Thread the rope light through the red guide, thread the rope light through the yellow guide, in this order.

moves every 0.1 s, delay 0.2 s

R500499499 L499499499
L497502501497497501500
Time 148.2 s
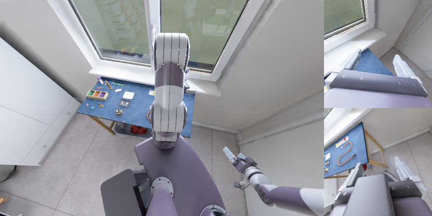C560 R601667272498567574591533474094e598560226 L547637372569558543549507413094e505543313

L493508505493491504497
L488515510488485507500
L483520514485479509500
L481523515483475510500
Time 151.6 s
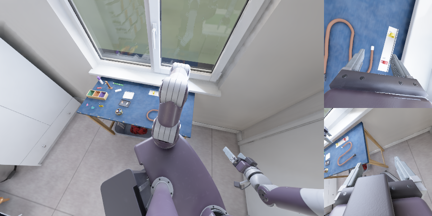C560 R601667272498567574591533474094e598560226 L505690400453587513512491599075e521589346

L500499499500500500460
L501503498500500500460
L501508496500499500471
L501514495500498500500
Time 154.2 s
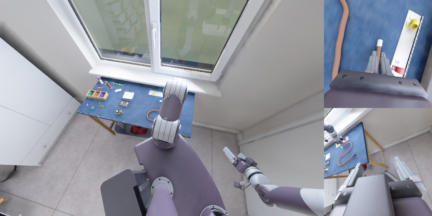C560 R601667272498567574591533474094e598560226 L506722398452587510504491600012e523617351

L521491501500504500500
L527493504500504500500
L532494509500505500500
L535496513500505499500
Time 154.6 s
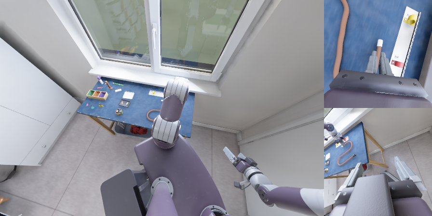C560 R601667272498567574591532474094e598560226 L514719399452587512509491599012e528615350

L532498517500505499500
L527500520501505499500
L518500520501505499500
L510500518501504500500
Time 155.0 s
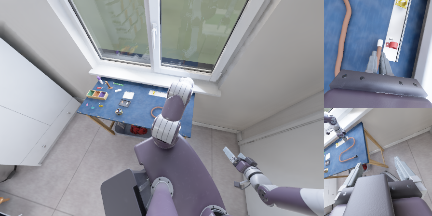C560 R601667272498567574591532474094e598560226 L526719405453587515516492598012e534620351

L502500513501503500500
L498500507
hold
L499498500
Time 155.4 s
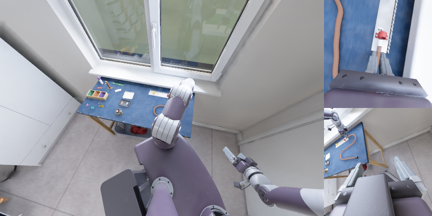C560 R601667272498567574591532474094e598560226 L530719412454587518521491597012e534625352

hold
hold
L499499499
L497500499
L494500499
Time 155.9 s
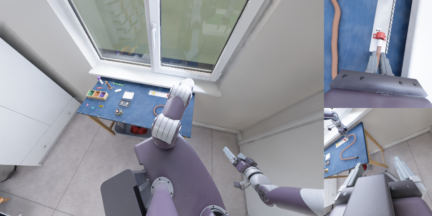C560 R601667272498567574591533474094e598560226 L529719412454587518521491597012e534625353

L491499500
L489498501
L488498501
L487499501
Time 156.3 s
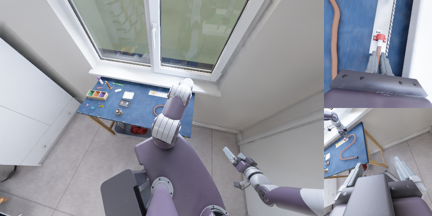C560 R601667272498567574591533474094e598560226 L527720412454587518521491597012e532624353

L486499502
L489499501
L492498500500500500517
L496498499
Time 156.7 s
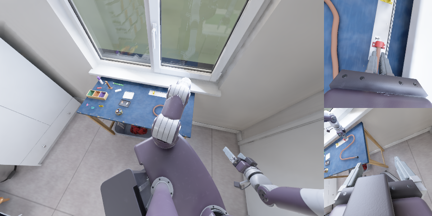C560 R601667272498567574591533474094e598560226 L521720414454587518521491597012e530624354

hold
hold
hold
hold
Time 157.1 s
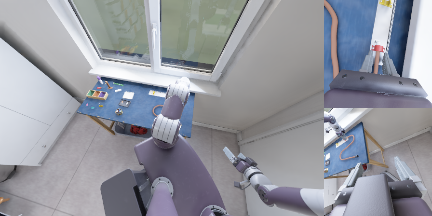C560 R601667272498567574591533474094e598560226 L520720414454587518521491597029e529623354

L499499499
hold
hold
L509498497500504500500
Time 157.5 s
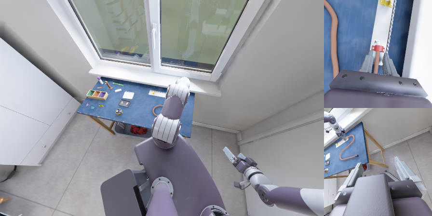C560 R601667272498567574591533474094e598560226 L520720414454587518521491597029e529624354

L519499495500509499500
L529500492499513499500
L534501490499515499500
L533502491500515499500e514499488
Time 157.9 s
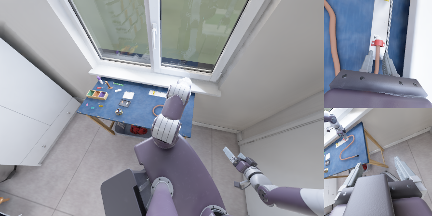C560 R601667272498567574591533474094e598560226 L529720412457587523534492594029e533622352

L528503493500515499500
L519503497499513499500
L509504500499510498500
L502503500500506499500
